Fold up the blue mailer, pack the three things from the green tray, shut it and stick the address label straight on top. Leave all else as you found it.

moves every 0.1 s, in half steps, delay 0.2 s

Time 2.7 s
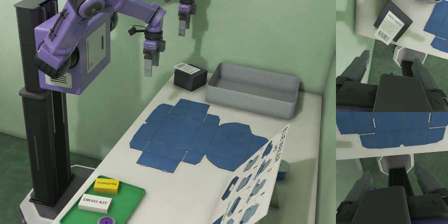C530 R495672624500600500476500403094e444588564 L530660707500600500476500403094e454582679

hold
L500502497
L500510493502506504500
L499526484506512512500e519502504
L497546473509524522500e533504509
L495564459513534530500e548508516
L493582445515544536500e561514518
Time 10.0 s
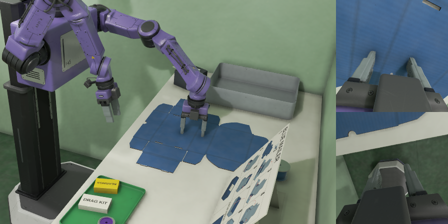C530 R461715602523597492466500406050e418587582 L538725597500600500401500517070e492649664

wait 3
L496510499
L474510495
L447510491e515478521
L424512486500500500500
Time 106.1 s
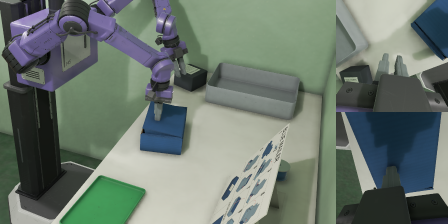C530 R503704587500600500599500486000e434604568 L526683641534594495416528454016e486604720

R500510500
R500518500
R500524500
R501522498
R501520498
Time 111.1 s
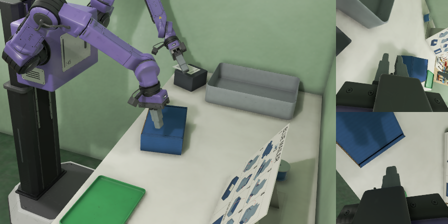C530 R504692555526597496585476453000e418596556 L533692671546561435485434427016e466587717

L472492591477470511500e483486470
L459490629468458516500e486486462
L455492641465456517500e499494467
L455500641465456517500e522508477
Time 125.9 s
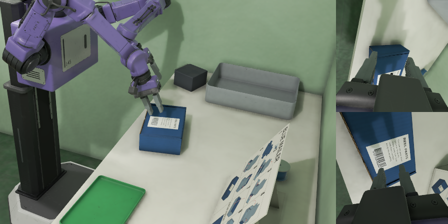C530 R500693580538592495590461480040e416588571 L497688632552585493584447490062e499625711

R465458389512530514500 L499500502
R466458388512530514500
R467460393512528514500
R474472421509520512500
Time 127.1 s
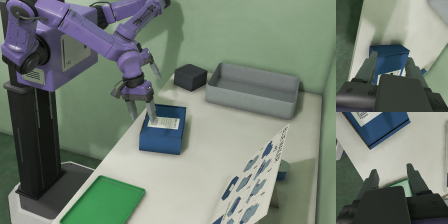C530 R491683551526597497586476454062e403590554 L497688632552585493584447490062e499625711

hold
L497498500
hold
hold
hold
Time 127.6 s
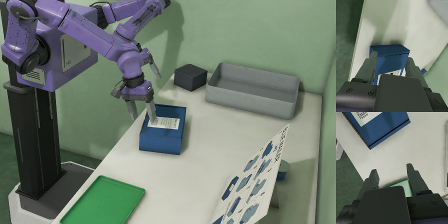C530 R491683552526597497586476455062e403590554 L496688632552585493584447490062e499625711

hold
hold
hold
hold
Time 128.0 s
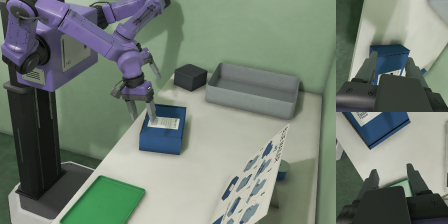C530 R491683552526597497586476455062e403590554 L496688632552585493584447490062e499625711

hold
hold
hold
hold
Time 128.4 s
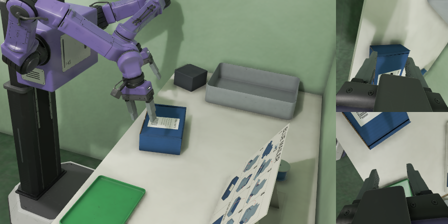C530 R491683552526597497586476455062e403590554 L496688632552585493584447490062e499625711

done
